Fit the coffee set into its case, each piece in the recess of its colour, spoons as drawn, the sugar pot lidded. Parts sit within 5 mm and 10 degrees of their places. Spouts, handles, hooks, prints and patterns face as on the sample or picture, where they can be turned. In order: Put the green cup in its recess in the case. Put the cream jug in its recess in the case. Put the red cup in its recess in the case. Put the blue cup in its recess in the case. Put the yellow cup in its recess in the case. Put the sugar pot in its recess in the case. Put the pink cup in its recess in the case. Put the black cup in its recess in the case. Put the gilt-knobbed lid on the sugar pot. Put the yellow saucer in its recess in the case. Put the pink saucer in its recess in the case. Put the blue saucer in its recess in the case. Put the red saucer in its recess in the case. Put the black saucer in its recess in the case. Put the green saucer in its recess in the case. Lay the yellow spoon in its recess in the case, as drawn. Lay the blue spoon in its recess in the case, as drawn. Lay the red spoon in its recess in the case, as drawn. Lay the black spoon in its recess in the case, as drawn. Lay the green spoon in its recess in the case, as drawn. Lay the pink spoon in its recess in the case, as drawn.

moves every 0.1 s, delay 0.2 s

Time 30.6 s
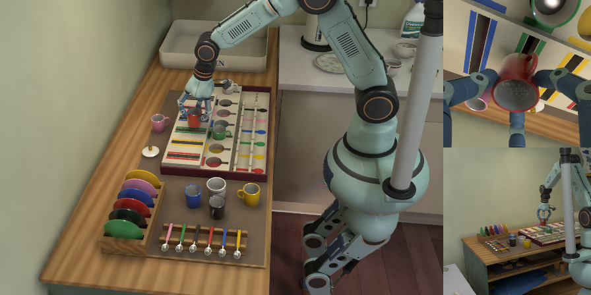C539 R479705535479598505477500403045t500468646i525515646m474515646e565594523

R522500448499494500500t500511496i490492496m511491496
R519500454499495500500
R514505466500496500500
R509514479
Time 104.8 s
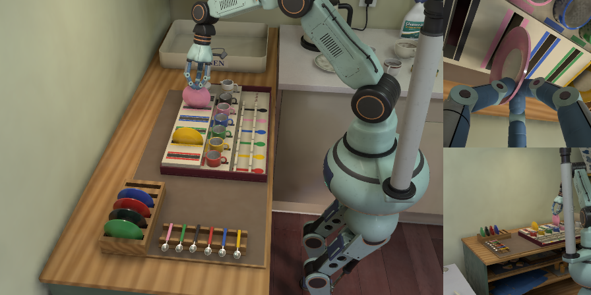C539 R476701576485594471490469405001t500489646i507504645m493504645e554610551

R500514501
R500511500
R500507500t500513493i495490495m504491496
hold
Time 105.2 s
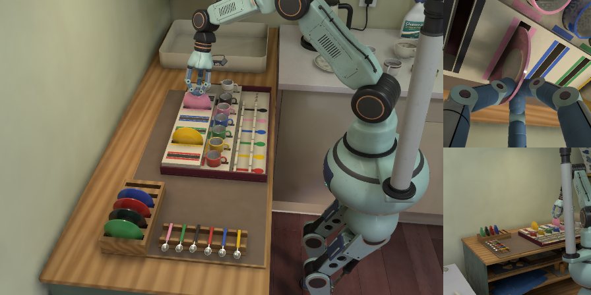C539 R476707576485594470490469406001t500489646i507504645m493504645e553612552

R500501500
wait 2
Rt500507497i497495498m502495498
Rt500501500i499500500m501500500
R500497501t500498500i502501500m498501500
R500490503t500496500i504502500m496502500
R500478503t500490499i511505500m490505500
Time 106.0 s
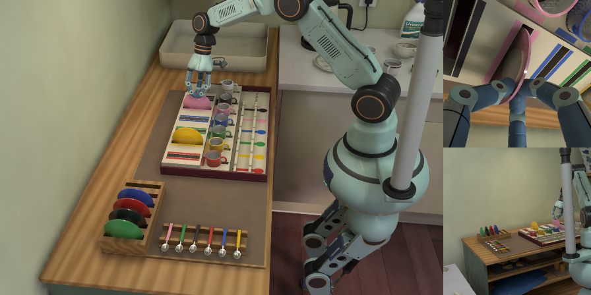C539 R476708576485594471490469405003t500489647i507505646m493505646e553612552

R499470500t500489499i511506500m490505500
R494475485t500494500i508504501m492504501
R489486467501500500500
R485494452
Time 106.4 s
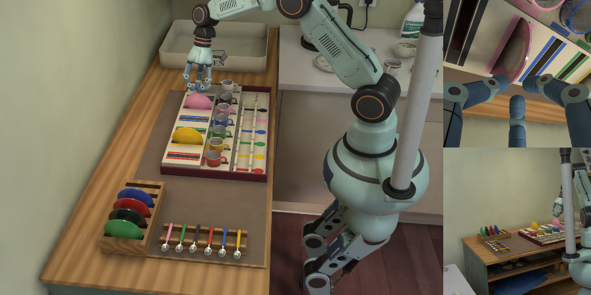C539 R476699577485594471490469405024t500478646i516510646m484509646e555609550

R483498444501500500500
R482500442501500500500
R483500442501500500500
R483500441501500500500
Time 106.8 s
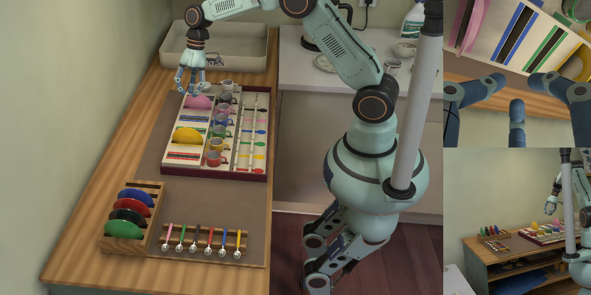C539 R469696555485595473490471405027t500478647i519511647m482511646e554606539

R483500441501500500500
R482500441501500500500
R482500441501501500500
R482500441
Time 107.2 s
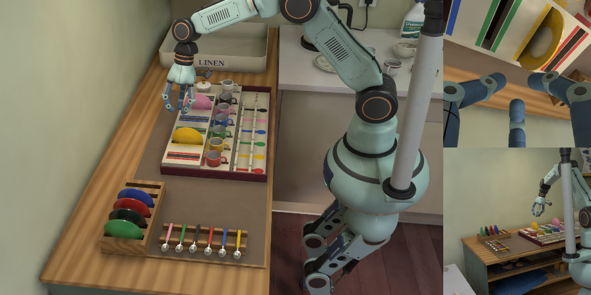C539 R462696529485596475490473404027t500478647i519511647m482511646e551606528

R482499441501500500500
R482500441
R482500441501500500500
R483500441
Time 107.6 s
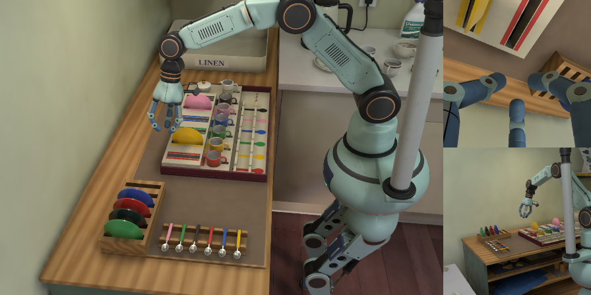C539 R454696503485596477489475404027t500478647i519511647m482511646e545610517

R482500441501500501500
R482500442
R482501442501501500500
R484506448
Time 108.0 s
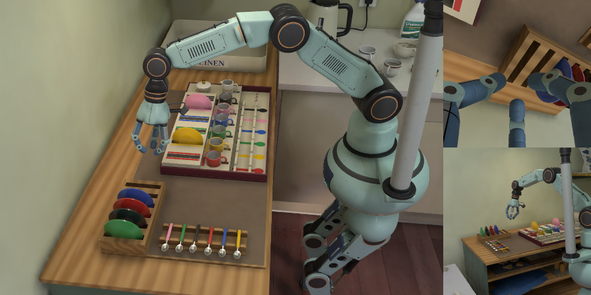C539 R447696481486597479489477403027t500478647i519511647m481511646e540617508

R487511456
R492513472
R495513487500500501500
R498508496
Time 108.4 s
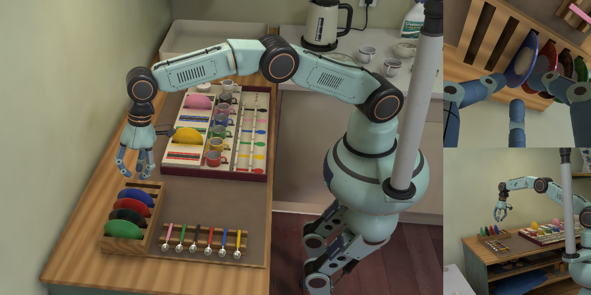C539 R440699456486597480488478403027t500478647i519511647m481511646e532635494

hold
hold
hold
R499500500
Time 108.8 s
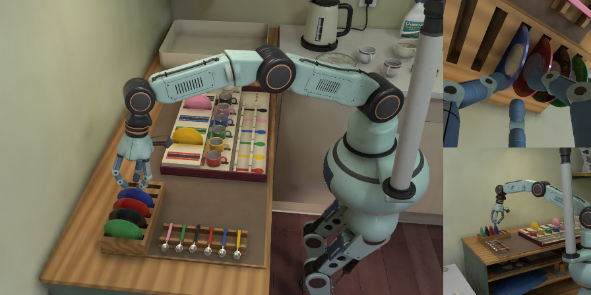C539 R440702455485597480488478403027t500478647i519511647m481511646e532636494

R499502500
R499509498
R498515497499500500500
R498515497
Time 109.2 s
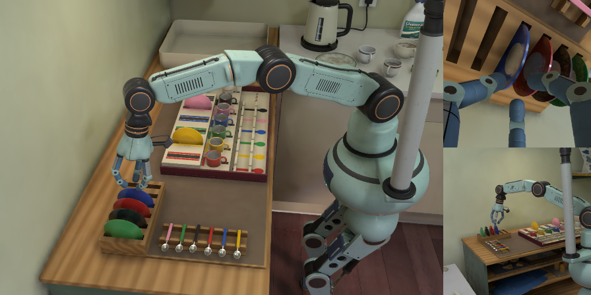C539 R439703454485597480488478403027t500478647i519511647m481511646e531637493

R498511498
R499506499
hold
hold
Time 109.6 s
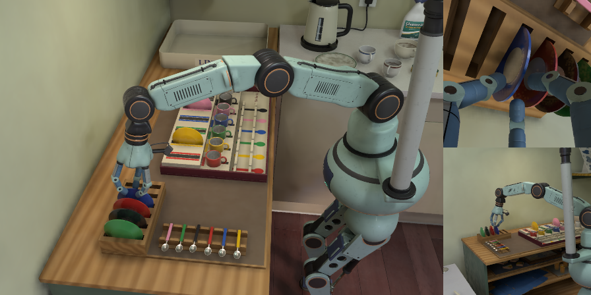C539 R439709453485597479488477403027t500478647i519511647m481511646e530640493

R500500500t500505500i496497500m504498500
hold
Rt500505500i495497500m504498500
Rt500505500i495498500m504497500
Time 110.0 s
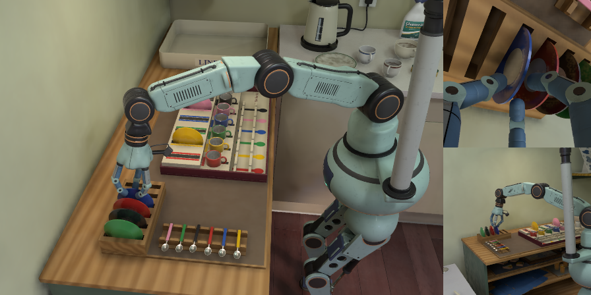C539 R439709453485597479488477403021t500482647i516509647m484509647e530640493

Rt500505500i495498500m504497500
Rt500505500i495497500m504497500
Rt500505500i495497500m505498500
Rt500505500i495497500m505498500
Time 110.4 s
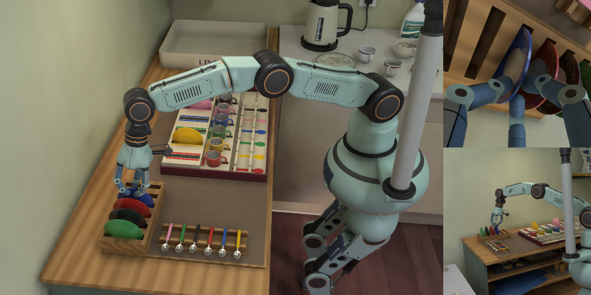C539 R439709453485597479488477403010t500487647i511506647m488506647e530640493

Rt500500499i499499500m505497500
Rt500504498i496497497m503498498
Rt500508496i492494494m506495495
Rt500513494i488492492m510493492
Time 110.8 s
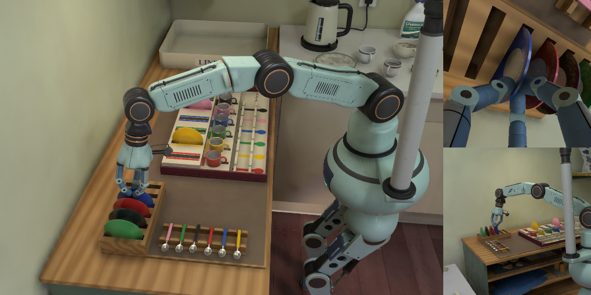C539 R439709453485597479488477403004t500489647i507505647m492505647e530640493

R500499500t500513493i488491492m511492492
R500494500m510492493
R500486500t500512494
R500473500
R501462500
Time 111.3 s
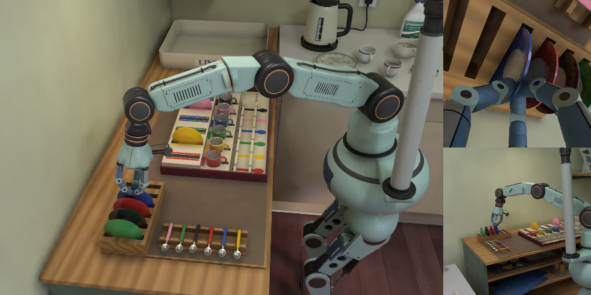C539 R438707453485597479488477403001t500490647i506505646m494505645e531639493

R504458502
R507457505i490490493m509492494
R506462513
R505471523
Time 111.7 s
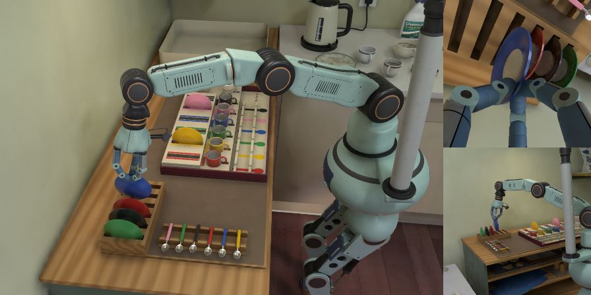C539 R439691454485597479488477403001t500490647i506505646m494505645e532636493

R508483538
R515494548499500500500
R520498555498500500500i491490493m508491494
R521499559
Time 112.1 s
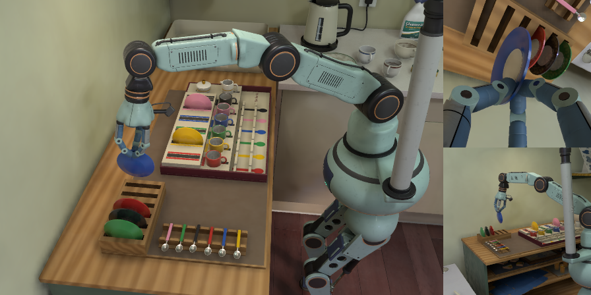C539 R442680466485597479488477403001t500490647i506505646m494505645e538621502

R521500560499499499500
R520501559
R520500560499500500500
R520500558
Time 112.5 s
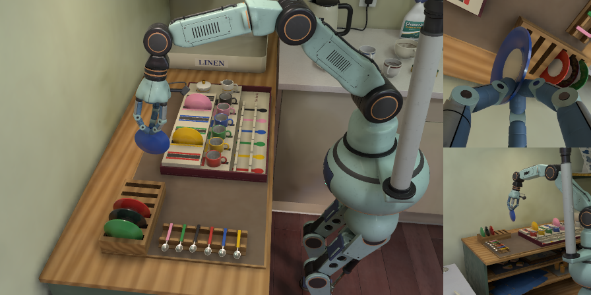C539 R452680492485596476489474404001t500490647i506504646m493504645e548607515

R521500559
R521500560500500499500
R520500559499500499500
R520501559t500513493i492489493m507491494
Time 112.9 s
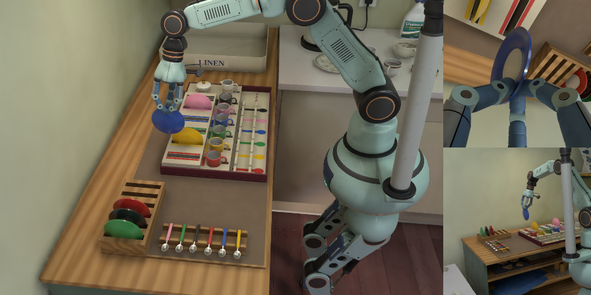C539 R460680518484596475489473404001t500490647i506504646m493504645e556601525

R520506557499499500500
R519514557
R516527549
R513536539500500500500
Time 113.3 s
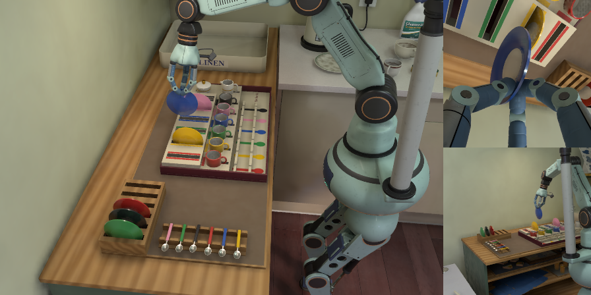C539 R469682543484595473489471405001t500490647i506504646m493504645e559600535

R508531523
R503519510
R501509503
hold
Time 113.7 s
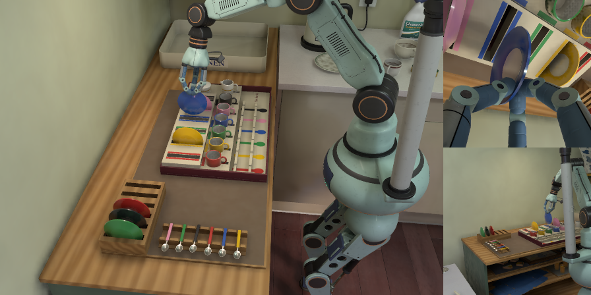C539 R474695558484595472490470405001t500490647i506504646m493504645e557603541

Ri493489494m506491495
hold
hold
R500502500499501500500
R500506500498501500500
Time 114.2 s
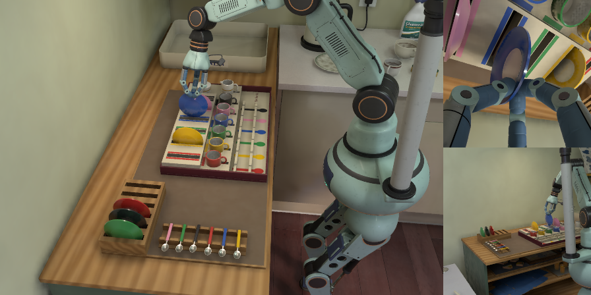C539 R474696558485595473489471405001t500490647i506504646m493504645e557604541

R500510501
R500514502
R500516502
R501517502
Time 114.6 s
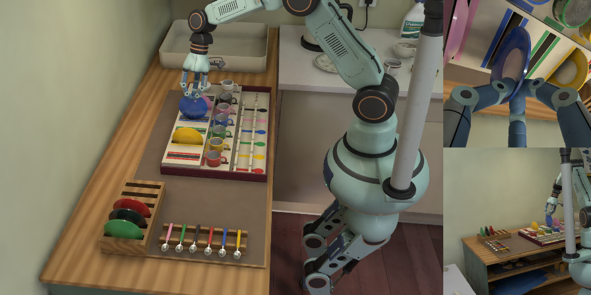C539 R474700558484594471489469406001t500490647i506504646m493504645e556605542

R500515502
R500512501t500514492m505491495
R500509500
R500505500
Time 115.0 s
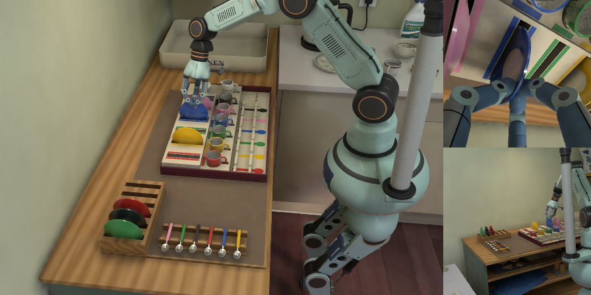C539 R474707559484594471489469406001t500490647i506504646m493504645e554607544

R500502500
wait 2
R500501499t500508496i496494497m503495498
R500501500t500501500i500499500m500499500
R501496502t500498500i502501500m498501500
R501489503t500496500i504502500m496502500
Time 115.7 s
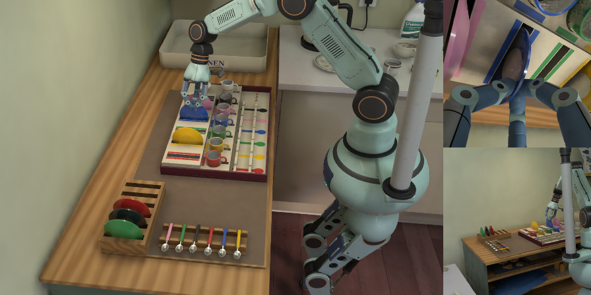C539 R474708559484594471489469406002t500489647i506504646m493504646e553608544

R499477502t500492499i509505500m492504500
R498469498t500489499i512506500m490505500
R494475482501500501500t500493500i509504501m492504501
R489487464i505502500
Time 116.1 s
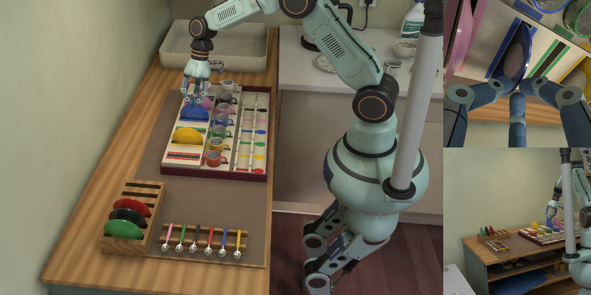C539 R474701560484594471489469406015t500483647i512508646m488507646e556605543

R484495449501500501500
R482499442501501502500
R482500439501501502500
R482500439501500502500
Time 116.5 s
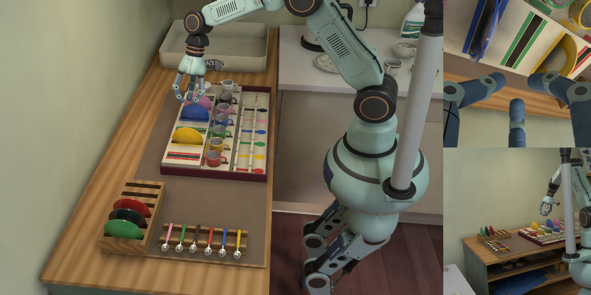C539 R468696543483595473489471405027t500477647i519511646m482510647e556602534

R482500439501500502500
R481500440502501502500
R481500438
R482500439501500502500
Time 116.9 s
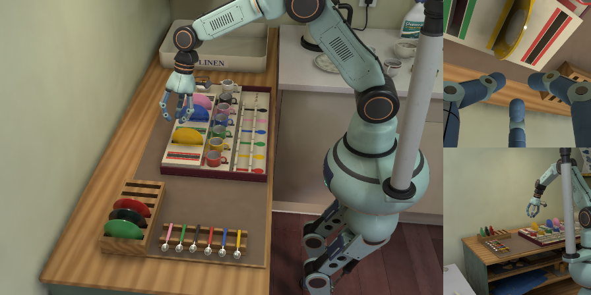C539 R461696516480595475489473404028t500477647i519511646m482510647e553603522

R482500439501500502500
R482500440501501502500
R481500439501501502500
R482500439501500502500
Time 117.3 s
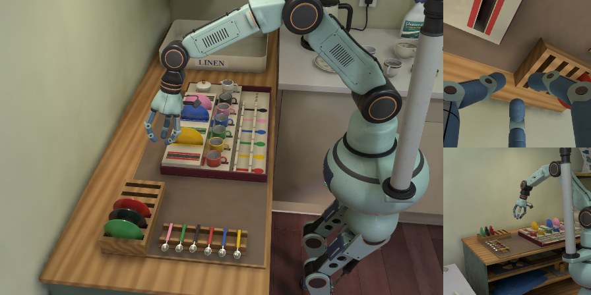C539 R453696489478595478488475404028t500477647i519511646m482510647e548608511

R482500439501500502500
R482501440501501502500
R484505446501501502500
R486510455501500502500
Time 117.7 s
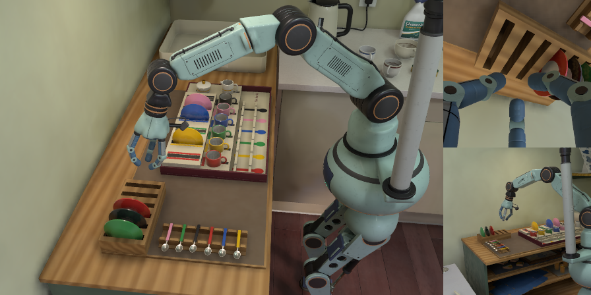C539 R445696463476595480488477403028t500477647i519511646m482510647e541619497

R491513470
R495514485
R498509495
hold
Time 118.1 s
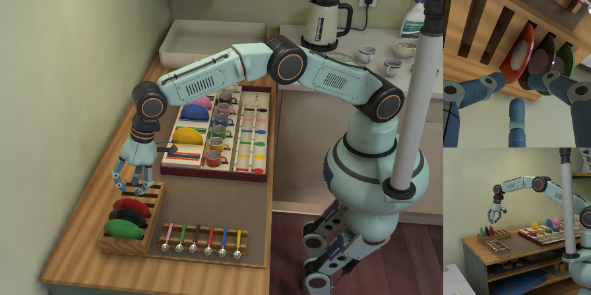C539 R440701446474595482488478403028t500477647i519511646m482510647e536631489

hold
hold
R498508499t500506500i497498501m504498500
R496515497
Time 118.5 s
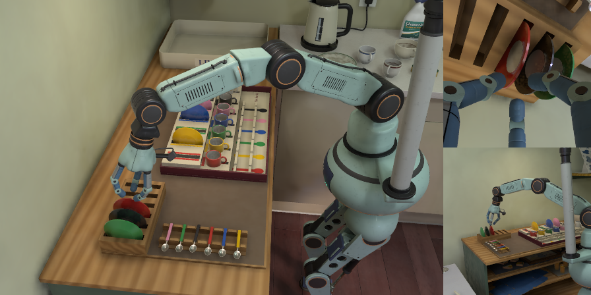C539 R440702445474595482489478403028t500477647i519511646m482510647e536631489

R495517497t500506500i496498500m505497500
R496513498t500506500i495497500m505497500
R498507499t500506500i495497500m505497500
Rt500506500i495497500m505497500
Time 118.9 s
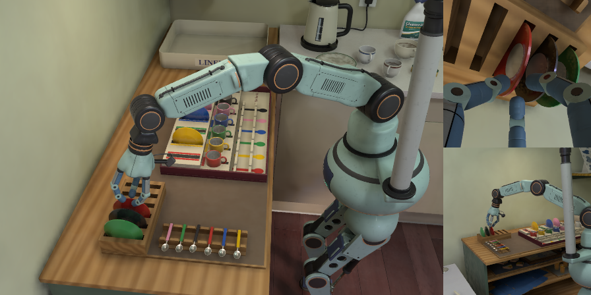C539 R438708444474595482488478403018t500484647i516509647m486508647e534635488

Rt500506500i495497500m505497500
Rt500501499i495497499m505497499
Rt500503498i498499498m502498498
Rt500508496i494496496m506495496
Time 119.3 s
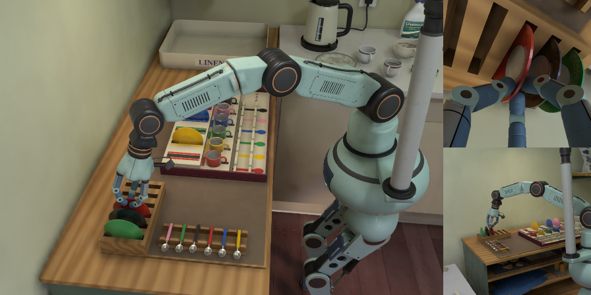C539 R438709444474595482488478403007t500489648i511506648m491506648e534636488

R500498500499500500500t500512494i490494494m510493493
R500493500t500514493i489492493m512491492
R500487500i491492494
R500475500
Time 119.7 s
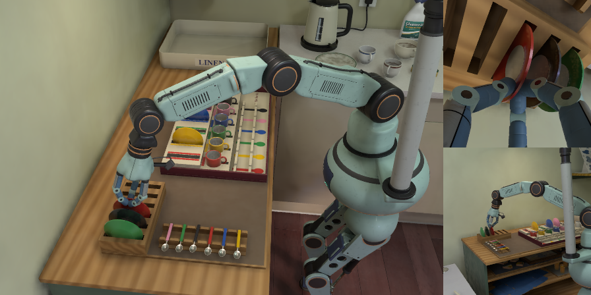C539 R438708444474595481488477403001t500490647i506505645m494505646e534635488

R500465500t500512494m510491493
R501467501
R502476503
R505488511i493491494m509490493
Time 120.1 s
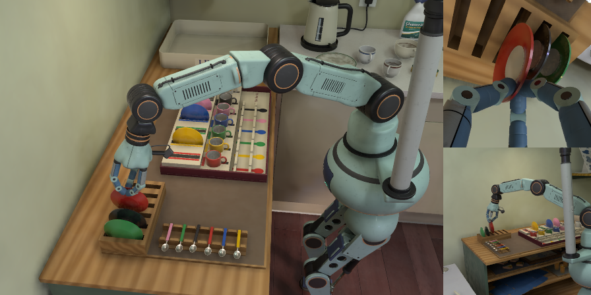C539 R438695444474594481489477403001t500490647i507505645m494505646e535633489

R511496523
R519499538499500500500
R524500548498500501500
R527500554498500500500
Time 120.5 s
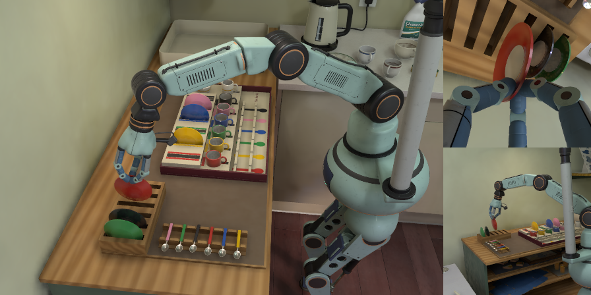C539 R442693453474594480489476403001t500490647i507505645m494505646e540621495

R528500555
R528500556499500499500
R528500556498500500500t500513493i494491495m508490494
R528500556
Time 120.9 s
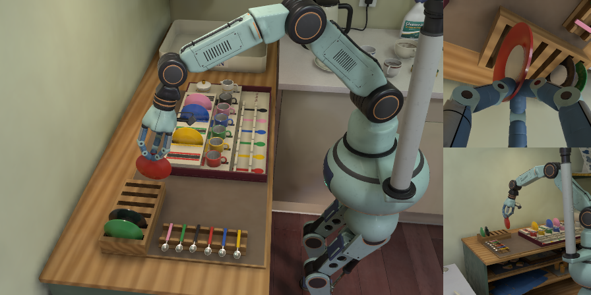C539 R454692477473594478489474404001t500490647i507505645m494505646e552605508

R527501554499499499500
R523504545499499499500
R517506535499500500500
R510509521
